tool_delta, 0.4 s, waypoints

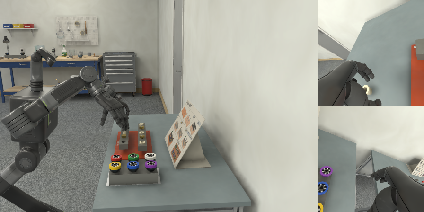R -186 385 1127, 0 100 0, 91 0 -41, 96, tips 15 -12 123, 21 106 124, 4 106 125, -13 107 122, -28 104 102. L -261 609 1967, -1 100 0, -71 -1 -70, 50, tips 15 -14 124, 24 -79 125, 6 -80 125, -10 -40 66, -21 -39 60. Base. Camera 706, 0 26 97, 100 1 0

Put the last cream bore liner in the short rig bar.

R500500500 L437460514501500471501t500500500i500499500m500500500r500500499l500500500 B500500500
